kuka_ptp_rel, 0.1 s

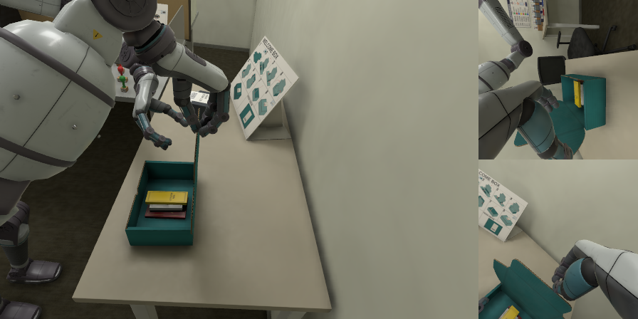R joints 82 22 -40 101 36 -97 33, 801 -42 1070, -1 0 -100, 98 22 -1, 0, tips 21 50 153, 30 65 155, 6 63 154. L joints 70 59 -61 113 95 -26 -102, 711 127 916, 79 -30 -53, 35 94 0, 91, tips 21 -2 153, 29 -113 155, 5 -113 155. Torso joints 462. Base. Camera 840 -487 1384, 9 74 -67, 99 -2 11

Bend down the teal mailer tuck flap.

R: PTP_REL {A1 -0.73, A2 0.34, A3 -0.05, A4 0.82, A5 -0.20, A6 0.13, A7 0.29}
L: PTP_REL {A1 0.04, A2 0.00, A3 -0.04, A4 0.06, A5 -0.16, A6 0.01, A7 0.16}
L: GRIP(90.5)
